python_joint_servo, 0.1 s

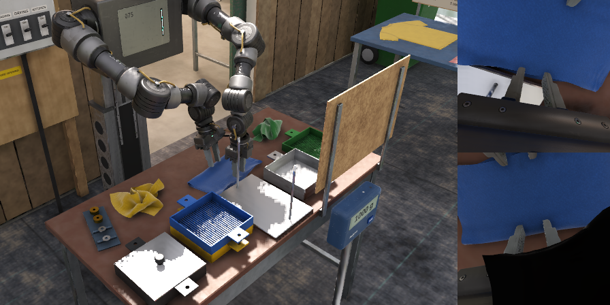R joints 69 -4 -104 88 -73 -35 170, 448 32 34, 25 4 -97, 18 -98 0, 32. L joints 83 -4 -127 64 -54 9 -9, 557 50 33, 0 0 -100, -14 99 0, 30. Torso joints 827. Base. Camera 1514 -995 1049, -58 60 -55, 72 70 1
right.servo_j([1.206, -0.064, -1.823, 1.531, -1.281, -0.613, 2.970])
right.gripper.move(0.032)
left.servo_j([1.451, -0.067, -2.218, 1.113, -0.940, 0.158, -0.156])
left.gripper.move(0.030)
torso.move(0.827)
base.move(0.000, 0.000, 0.000)

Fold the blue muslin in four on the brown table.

right.servo_j([1.198, -0.063, -1.828, 1.522, -1.267, -0.620, 2.956])
left.servo_j([1.439, -0.071, -2.223, 1.098, -0.933, 0.157, -0.162])
